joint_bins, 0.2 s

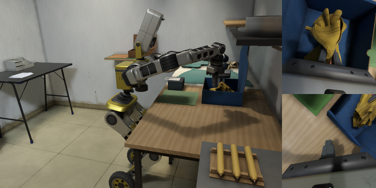R joints 115 24 -101 70 -62 91 -103, 519 -107 919, -1 16 -99, 53 84 13, 0. L joints 95 35 -93 67 120 -76 -60, 559 138 823, 0 -51 -86, -100 -2 1, 15. Torso joints 215. Base. Camera 526 -1364 1307, -32 88 -34, 94 33 -4

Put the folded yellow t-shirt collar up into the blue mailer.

125 120 128 115 133 126 149 0 130 129 129 129 128 125 129 20 128 128 128 128
